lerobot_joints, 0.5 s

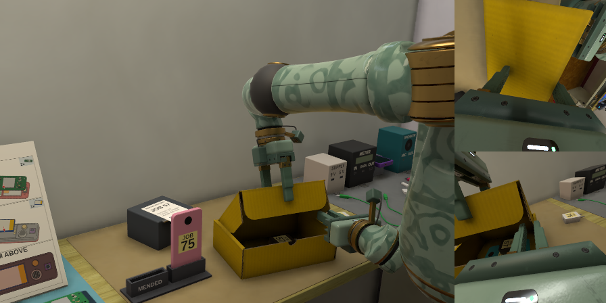R joints 15 6 -80 88 -25 -126 143, 366 -54 102, 91 -39 -10, -40 -92 -3, 16. L joints 82 -4 -104 49 139 -113 -22, 451 20 144, -35 15 -92, -86 34 38, 81. Torso joints 456. Base. Camera -198 879 577, 66 -69 -30, -72 -69 4
{"right_j1.pos": 15.5, "right_j2.pos": 6.5, "right_j3.pos": -79.8, "right_j4.pos": 88.1, "right_j5.pos": -24.7, "right_j6.pos": -125.6, "right_j7.pos": 142.8, "right_grip.pos": 15, "left_j1.pos": 82.0, "left_j2.pos": -3.6, "left_j3.pos": -104.3, "left_j4.pos": 49.1, "left_j5.pos": 139.2, "left_j6.pos": -113.0, "left_j7.pos": -22.2, "left_grip.pos": 74, "t1.pos": 456.0, "forward.pos": 0.0, "left.pos": 0.0, "turn_left.pos": 0.0}

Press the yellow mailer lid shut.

{"right_j1.pos": 9.0, "right_j2.pos": 14.6, "right_j3.pos": -81.4, "right_j4.pos": 100.1, "right_j5.pos": -27.0, "right_j6.pos": -131.0, "right_j7.pos": 144.2, "right_grip.pos": 15, "left_j1.pos": 82.7, "left_j2.pos": 1.3, "left_j3.pos": -105.0, "left_j4.pos": 60.2, "left_j5.pos": 131.4, "left_j6.pos": -104.2, "left_j7.pos": -20.4, "left_grip.pos": 72, "t1.pos": 455.1, "forward.pos": 0.1, "left.pos": 0.0, "turn_left.pos": 0.0}
